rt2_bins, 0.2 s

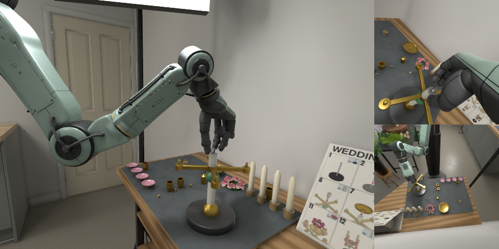R 599 -209 1108, 0 0 -100, 97 25 0, 34, tips 20 30 149, 30 83 150, 8 83 150, -13 48 80. Base. Camera 211 -643 1277, 55 82 -18, 83 -55 3

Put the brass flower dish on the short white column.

0 133 141 140 128 128 124 151 128 123 128 128 133 128 128 133 128 128 128 128 128 128 128
